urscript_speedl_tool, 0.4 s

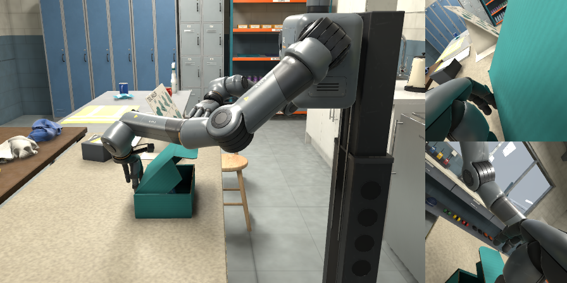R -33 330 1148, -23 88 -42, -30 -48 -83, 83, tips 16 -3 123, 28 96 125, 6 97 124, -17 97 121. L -244 488 1156, 9 99 6, 11 5 -99, 60, tips 17 -9 124, 27 -85 125, 6 -87 125, -16 -89 121. Base. Camera 1325, 0 29 96, 100 0 0

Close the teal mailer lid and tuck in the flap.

speedl(in_tool([-0.008, 0.006, -0.011, 0.01, -0.05, 0.11]), a=5) # right
rq_move(33) # right
set_thumb([0.000, 0.000, 0.000]) # right
set_index([0.000, 0.000, 0.000]) # right
set_middle([0.000, 0.000, 0.000]) # right
set_ring([0.000, 0.000, 0.000]) # right
speedl(in_tool([0.000, 0.000, 0.000, 0.00, 0.00, 0.00]), a=5) # left
rq_move(74) # left
set_thumb([0.000, 0.011, -0.001]) # left
set_index([0.000, -0.008, 0.000]) # left
set_middle([0.000, -0.004, 0.000]) # left
set_ring([0.000, 0.000, 0.000]) # left
set_base([0.000, 0.000, 0.000])
